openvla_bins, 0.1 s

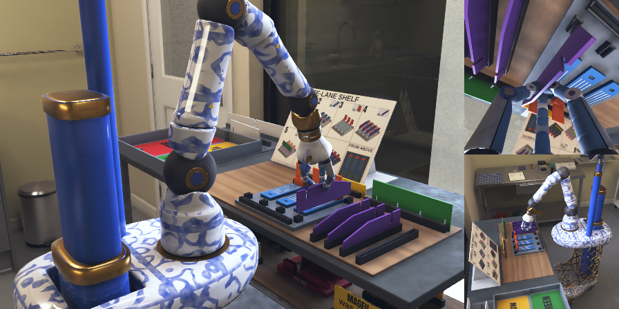R 238 82 1291, 27 85 45, -60 -22 77, 0, tips 0 -10 146, 6 5 145, -5 5 146. Base. Camera 553, -2 -96 -29

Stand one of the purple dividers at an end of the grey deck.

128 130 128 127 127 128 54 128 128 128 128 128 128 128 128 128 128 128 128
